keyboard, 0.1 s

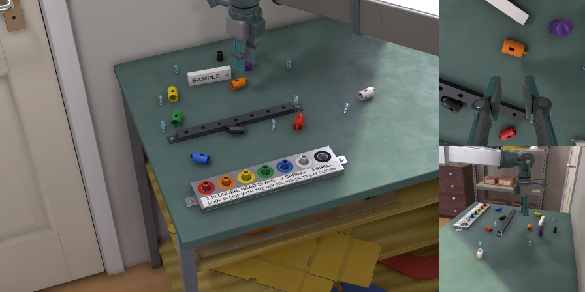R 10 965 1353, -2 100 6, 68 -3 73, 25. Base. Camera 1059, -3 67 74, 100 5 0

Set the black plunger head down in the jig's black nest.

> a11 f8 w24 e5 j1
